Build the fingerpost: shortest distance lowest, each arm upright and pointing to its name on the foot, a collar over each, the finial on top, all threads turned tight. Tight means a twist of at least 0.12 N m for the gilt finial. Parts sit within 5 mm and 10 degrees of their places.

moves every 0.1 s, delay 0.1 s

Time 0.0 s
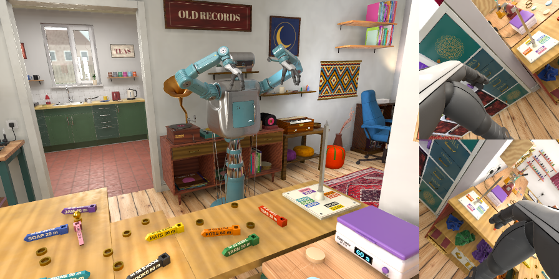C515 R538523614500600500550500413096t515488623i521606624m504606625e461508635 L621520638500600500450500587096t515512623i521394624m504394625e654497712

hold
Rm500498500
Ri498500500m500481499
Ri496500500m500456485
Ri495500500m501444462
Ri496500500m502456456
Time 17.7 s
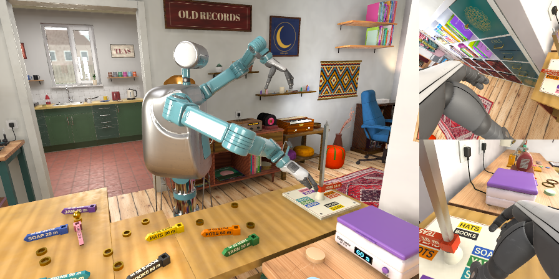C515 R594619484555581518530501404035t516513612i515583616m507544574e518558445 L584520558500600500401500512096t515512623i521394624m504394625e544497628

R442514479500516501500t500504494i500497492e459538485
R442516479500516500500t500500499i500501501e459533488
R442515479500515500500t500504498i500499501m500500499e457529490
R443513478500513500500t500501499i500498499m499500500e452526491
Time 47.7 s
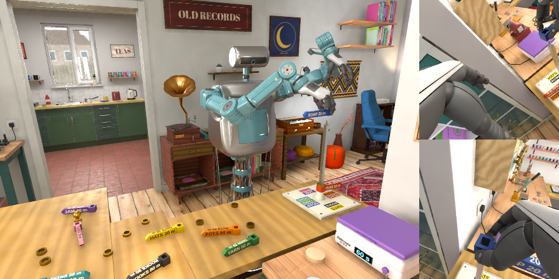C515 R615544493549585521540500408010t515529624i515565625m506544562e525546525 L648517546500600500459500591096t515512623i521394624m504394625e674505621

R500521500
R500520500
R500520500
R500523500
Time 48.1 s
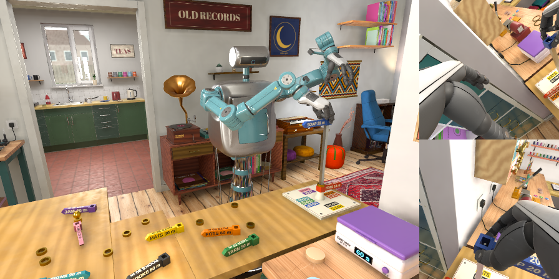C515 R615552493549585521540500408010t515529624i515565625m506544562e523552525 L648517546500600500459500591096t515512623i521394624m504394625e674505621

R500530500
R500540500
R500548500
R500553500
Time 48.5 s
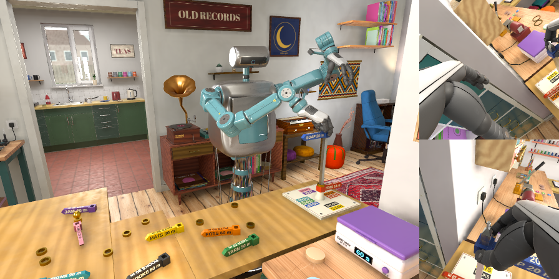C515 R615569493549585521540500408010t515529624i515565625m506544562e520562527 L648517546500600500459500591096t515512623i521394624m504394625e674505621

R500554500e490526509
R500555500e491524510
R500554500e493523511
R500554500
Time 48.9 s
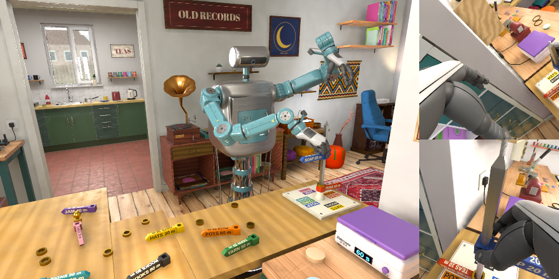C515 R615592493549585521540500408010t515529624i515565625m506544562e516573532 L648517546500600500459500591096t515512623i521394624m504394625e674505621

R500552500
R500545500
R500537500t501513497i502488497
R500526500t501504499i501496499
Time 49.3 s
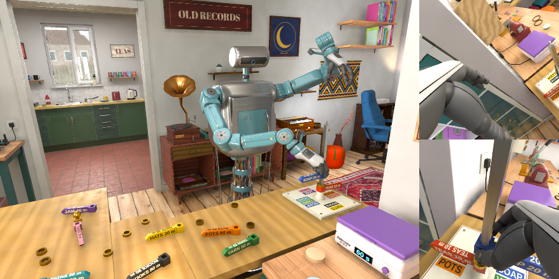C515 R615612493549585521540500408011t515529624i515565625m506544562e516580536 L648517546500600500459500591096t515512623i521394624m504394625e674505621

R500516500t500499500i500501500
R500507500t500499500i500501500
Rt500498500i500502500
Rt500498500i500502500
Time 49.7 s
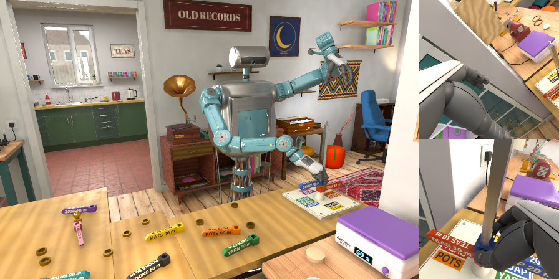C515 R615616493549585521540500408014t515527624i515567625m506544562e516581538 L648517546500600500459500591096t515512623i521394624m504394625e674505621

Rt500498500i500502500
Rt500498500m500500501
R500500500t500498500m500499503
Rt500494501i499505501m500499504
Rt500484502i499517502m500499505
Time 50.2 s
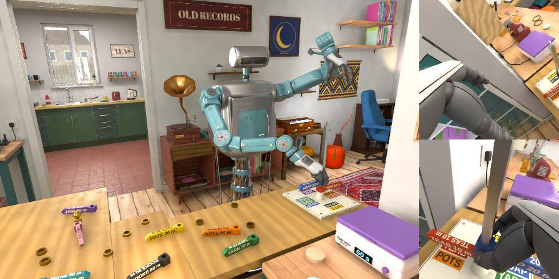C515 R615616493549585521540500408017t515525624i515569625m506544564e516581538 L648517546500600500459500591096t515512623i521394624m504394625e674505621

Rt500472501i500529501m500500506
Rt501470499i501528499m500500506
Rt501476497i502521496m500500506
Ri501510497
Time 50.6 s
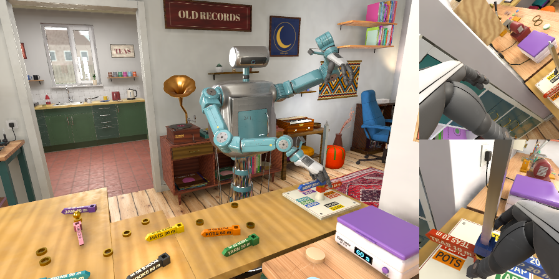C515 R615616493549585521540500408060t515496625i515599626m506543571e516581538 L648517546500600500459500591096t515512623i521394624m504394625e674505621

hold
hold
hold
hold
hold
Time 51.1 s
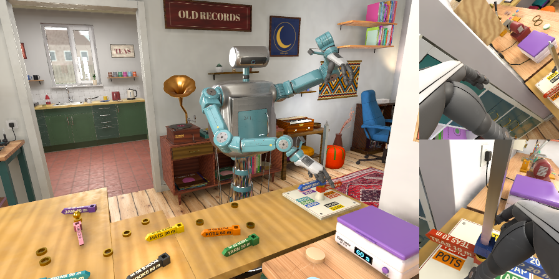C515 R615616493549585521540500408072t515488623i516606624m506543574e516581538 L648517546500600500459500591096t515512623i521394624m504394625e674505621

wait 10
R493496497t500503501i500491502
R485490494t500509502i500485502
R470486490t500511501i500483497
R458484487t500511501i500488493
